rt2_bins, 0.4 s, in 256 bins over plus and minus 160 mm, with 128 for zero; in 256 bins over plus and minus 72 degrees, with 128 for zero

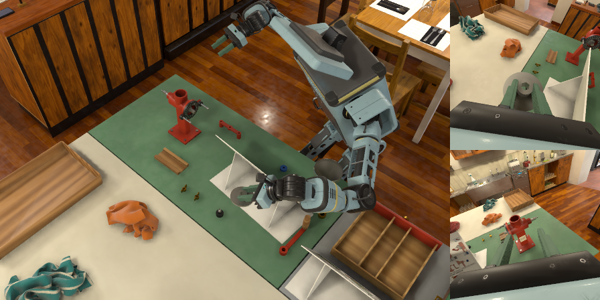R 502 -290 365, 90 16 -40, 17 -99 0, 51. L 634 402 279, 60 -53 -60, -68 -73 -3, 29. Base. Camera 961 1172 1501, -21 -61 -76, -95 32 0

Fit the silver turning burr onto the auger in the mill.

0 128 128 128 128 128 128 138 141 114 210 127 129 129 254 128 128 128
